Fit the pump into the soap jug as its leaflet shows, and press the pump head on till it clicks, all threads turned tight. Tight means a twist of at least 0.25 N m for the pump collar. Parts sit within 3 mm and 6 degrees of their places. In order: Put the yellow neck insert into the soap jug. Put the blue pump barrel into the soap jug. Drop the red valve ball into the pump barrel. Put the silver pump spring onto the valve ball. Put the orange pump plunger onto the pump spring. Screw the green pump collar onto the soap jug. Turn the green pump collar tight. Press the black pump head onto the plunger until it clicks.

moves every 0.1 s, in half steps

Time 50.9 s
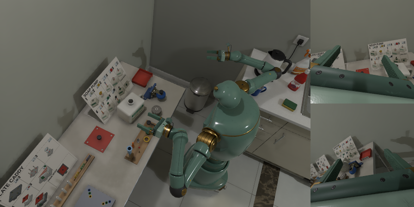C558 R621819565403515518522538590110e738811520 L504780400413507548547539579110e555825321

hold
R501496498 L501496498
R501490498e502490501 L501490498e499492502
R501480498e503478502 L503480499e499484502
R503470499e503468502 L504470498e501474498
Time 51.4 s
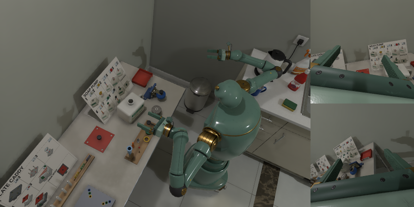C558 R621816565403515518522538590110e738808520 L505777400413507548547539579110e554823321

R503464499e503462502 L504464498e504466498
R501456498502500501500e504454505 L501456498500500500500e504456498
R501448498e504446505 L501446498e505446496
R503442499e504442505 L501444498e505440496
R500446500e502444504 L503446499e506442494
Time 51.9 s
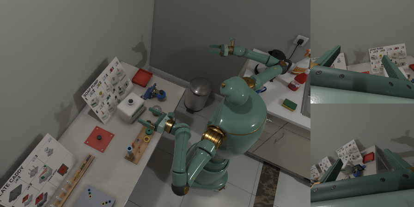C558 R622802565403514518522538590110e739796521 L505764400413507548547539579110e555810320

R500458500e502454504 L500456500e506454494
R500460500e502458504 L500460500e505458496
R500456500e502456504 L500458500e505456496
R500458500e502456504 L503458499e506456494
R500460500e502458504 L500460500e508456495
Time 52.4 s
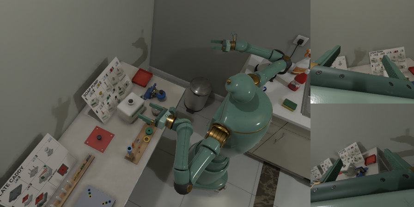C558 R621793565403514518522538590110e739783522 L505754400413507548547539579110e556798319

R500460500e502456504 L500460500e508454495
R500454500e502452504 L500454500e506450494
R501456498e502452504 L500456500e506452494
R500456500e502452504 L500456500e506452494
R500454500e501452503 L500454500e506450494
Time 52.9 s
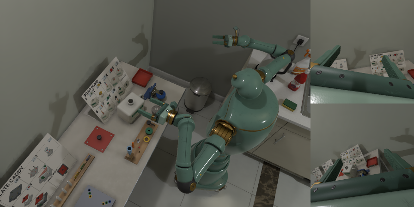C558 R621781565403514518522538590110e740771524 L505743400413507548547539579110e558785318

R500458500e501456503 L500458500e505454496
R500458500e501456503 L500458500e505454496
R500456500e501452503 L500454500e505450496
R500456500e501454503 L500456500e505452496
R500456500e501456503 L500458500e505454496
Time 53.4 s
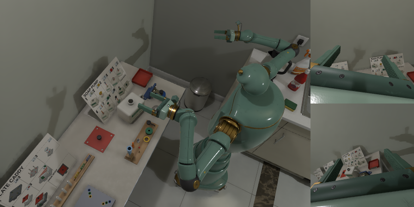C558 R621769565403514518522538590110e740759524 L505730400413507548547539579110e559772317

R500456500e502454501 L500456500e504452498
R500458500e502454501 L500456500e504452498
R500460500498500499500e501456503 L500458500e504454498
R500454500e501452503 L500454500e504452498
R500452500e502452501 L500454500e504450498
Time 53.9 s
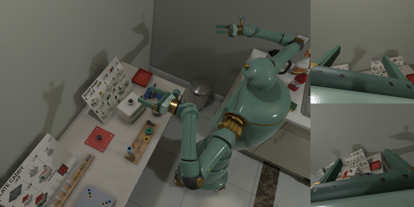C558 R621757565403515518522538590110e740747525 L504718400413507548547539579110e560759316

R500456500e502454501 L500458500e503454499
R500462500e501456503 L500462500e500460500
R500470500e501462503 L500468500e500468500
R500478500e499474502 L499478502e499478502
R500486500e500486500 L499488502e498490503
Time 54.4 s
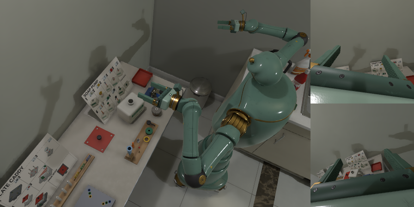C558 R621749565403515518522538590110e740737526 L504711400413507548547539579110e561750316

L500494500
hold
hold
hold
B501501501
B504507506
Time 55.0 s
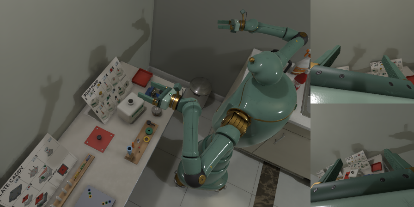C558 R621749565403515518522538590110e740736526 L504710400413507548547539579110e560749316

B509515515
B515525523
B520533531
B524541538
B527546543
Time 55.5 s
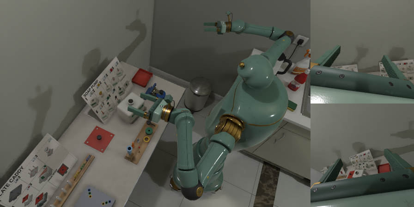C558 R593749555401515509514538591110e715736526 L492710380408507540539539583110e556749301

B530551548
B531554550
B532555551
B532554550
B530551548
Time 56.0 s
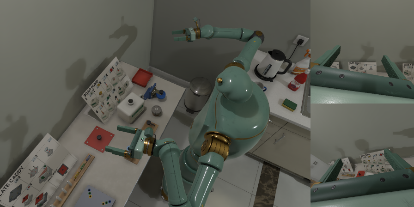C558 R540749527402515491497538592110e666736521 L472710337403507523524539589110e550749271

B527548544
B524541538
B520533531
B516526524
B510516515
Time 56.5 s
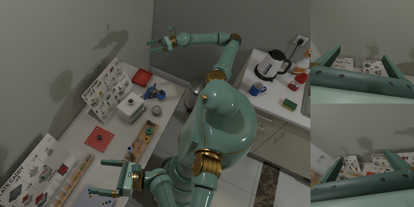C558 R506749501404515478485538591110e632736512 L464711303401507510512539591110e549749249

R506500506 B505507507
hold
hold
hold
hold
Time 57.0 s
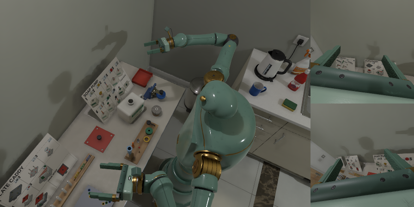C558 R504749499404514477484538591110e629736511 L464710301401507509511539591110e549749247

hold
hold
hold
hold
hold
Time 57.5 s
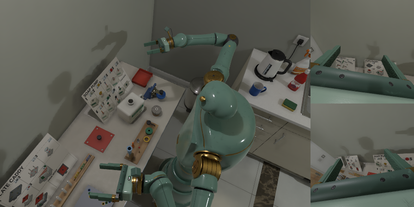C558 R504749499404515477484538591110e629736511 L464710301401507509511539591110e549749247

hold
R498500499
R493500496
R482504488501500503500
R467508478501502506500
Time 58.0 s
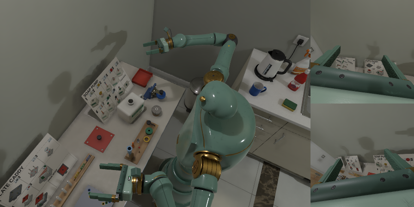C558 R502749498404514477484538591110e627736512 L464710301401507509511539591110e549749247

R453516469502502508500
R444526461502504508500
R439540455502508504500e427526524
R438558448503512499500
R442578438504514491500
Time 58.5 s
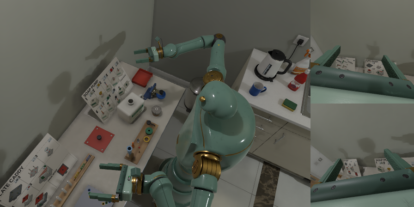C558 R487758487402510482487536593110e610743517 L464710301401507509511539591110e549749247

R451598432506514483500
R465620422509514472500
R483636410512510463500e409584489
R505644401517504456500e417594477
R529648390521496449500e425594468
